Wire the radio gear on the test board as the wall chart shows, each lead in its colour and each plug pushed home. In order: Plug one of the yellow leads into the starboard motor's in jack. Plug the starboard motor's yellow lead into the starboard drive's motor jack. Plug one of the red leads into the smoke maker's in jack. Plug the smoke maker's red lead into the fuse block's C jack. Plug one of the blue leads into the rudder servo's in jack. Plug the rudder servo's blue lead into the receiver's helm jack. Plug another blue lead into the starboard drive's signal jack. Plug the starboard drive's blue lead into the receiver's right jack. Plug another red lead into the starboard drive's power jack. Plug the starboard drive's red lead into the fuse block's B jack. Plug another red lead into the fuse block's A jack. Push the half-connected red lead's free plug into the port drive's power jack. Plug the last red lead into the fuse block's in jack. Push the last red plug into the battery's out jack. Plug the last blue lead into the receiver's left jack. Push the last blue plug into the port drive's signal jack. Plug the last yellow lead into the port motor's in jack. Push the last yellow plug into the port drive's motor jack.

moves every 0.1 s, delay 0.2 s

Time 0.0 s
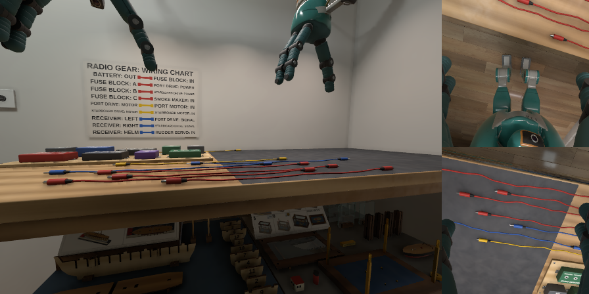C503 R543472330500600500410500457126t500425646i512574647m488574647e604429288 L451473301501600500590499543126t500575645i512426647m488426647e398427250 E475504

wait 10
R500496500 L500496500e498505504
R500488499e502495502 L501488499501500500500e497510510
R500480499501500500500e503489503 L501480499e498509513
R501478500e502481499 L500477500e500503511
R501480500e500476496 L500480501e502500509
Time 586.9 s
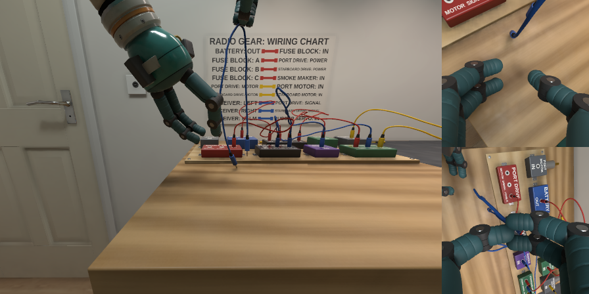C512 R512461335483591539512463592000t500490629i512500630m488498629e589432294 L494509320547582533578479442026t500522646i512479647m488479647e394450290 E500513

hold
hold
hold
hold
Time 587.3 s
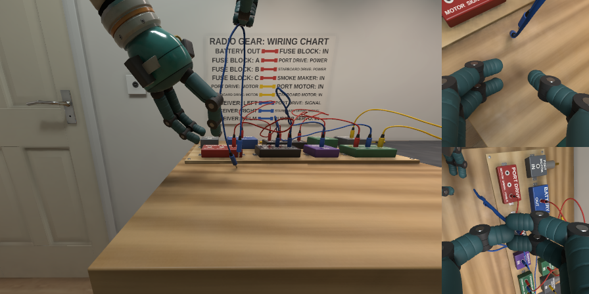C512 R512461335483591539512463592000t500490629i512500630m488498629e589432294 L494509320547582533578479442026t500522646i512479647m488479647e394450290 E500513

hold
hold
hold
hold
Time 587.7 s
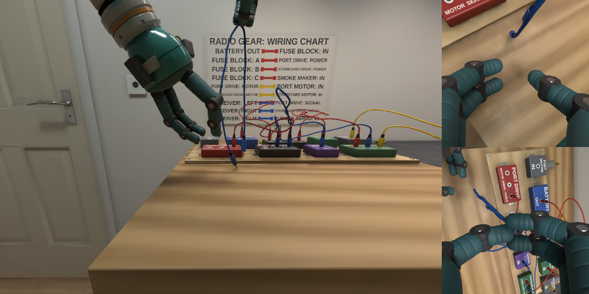C512 R512461335483591539512463592000t500490629i512500630m488498629e589432294 L494509320547582533578479442026t500522646i512479647m488479647e394450290 E500513

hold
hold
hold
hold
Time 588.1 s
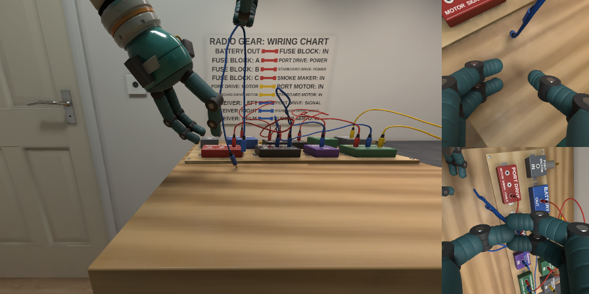C512 R512461335483591539512463592000t500490629i512500630m488498629e589432294 L494509320547582533578479442026t500522646i512479647m488479647e394450290 E500513

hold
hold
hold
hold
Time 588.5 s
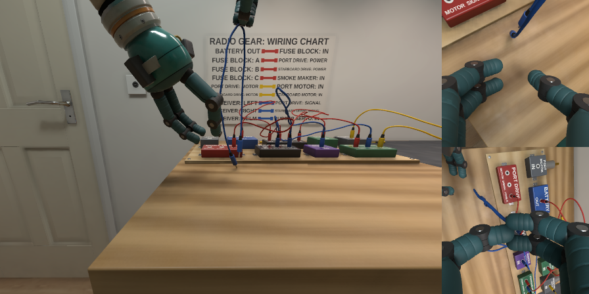C512 R512461335483591539512463592000t500490629i512500630m488498629e589432294 L494509320547582533578479442026t500522646i512479647m488479647e394450290 E500513

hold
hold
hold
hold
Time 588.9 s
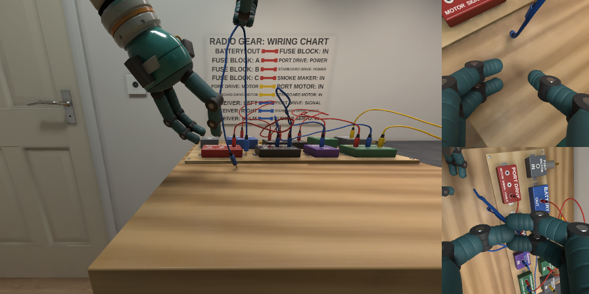C512 R512461335483591539512463592000t500490629i512500630m488498629e589432294 L494509320547582533578479442026t500522646i512479647m488479647e394450290 E500513

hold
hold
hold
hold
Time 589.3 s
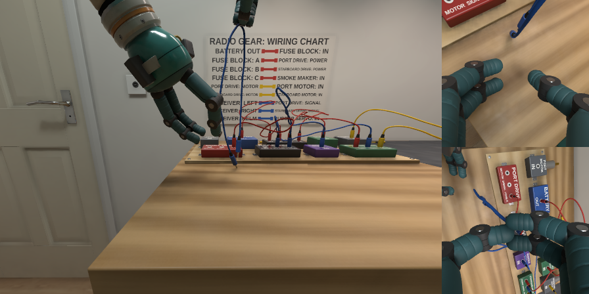C512 R512461335483591539512463592000t500490629i512500630m488498629e589432294 L494509320547582533578479442026t500522646i512479647m488479647e394450290 E500513

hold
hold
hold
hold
